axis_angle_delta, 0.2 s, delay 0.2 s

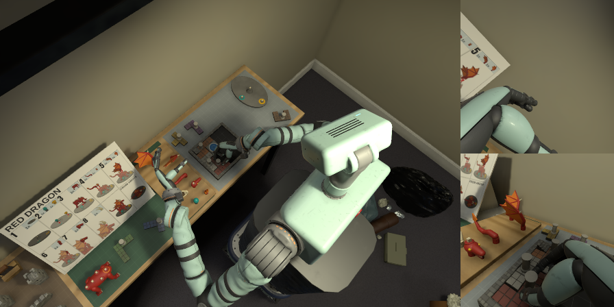R 417 38 44, -9 58 -81, 99 13 -2, 13, tips 12 21 105, 13 57 106, 5 37 61. L 479 207 266, 37 -92 12, -93 -36 2, 81, tips 13 10 103, 18 -89 104, 3 -89 105. Base. Camera 88 426 1265, 24 -33 -91, -72 -69 6

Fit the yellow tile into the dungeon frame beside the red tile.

right position: 4.2 -0.3 3.1; rotation: 0.19 -0.05 -0.98 9.1; gripper: 1.3; thumb: 0.0 -0.1 0.0; index: 0.0 0.1 0.0; middle: 0.0 0.0 0.1
left position: 0.0 0.0 0.0; rotation: 0.65 -0.76 0.00 0.1
